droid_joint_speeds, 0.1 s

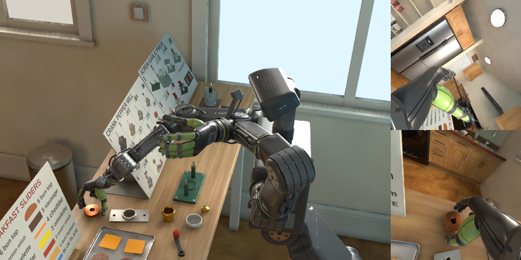R joints 86 7 -96 67 52 -66 94, 636 32 21, 7 23 -97, 95 -31 0, 72, tips 15 4 124, 23 90 126, 6 90 126, -10 40 66, -21 39 59. L joints 9 147 53 140 -109 109 16, 322 254 535, 98 12 17, 13 -99 -9, 96, tips 15 12 123, 21 -106 124, 4 -106 125, -13 -107 122, -28 -104 102. Torso joints 394. Base. Camera 79 1352 1291, 13 -82 -56, -99 -15 1

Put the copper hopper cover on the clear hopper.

[-0.01, 0.00, 0.00, -0.01, -0.01, 0.01, 0.00, 0.25, 0.000, 0.000, 0.000, 0.000, 0.000, 0.000, 0.000, 0.000, 0.000, 0.000, 0.000, 0.000, 0.000, 0.000, 0.000, -0.01, 0.00, 0.00, 0.00, -0.01, 0.00, 0.00, 0.00, 0.000, 0.000, 0.000, 0.000, 0.000, 0.000, 0.000, 0.000, 0.000, 0.000, 0.000, 0.000, 0.000, 0.000, 0.000, 0.000, 0.000, 0.000, 0.00]
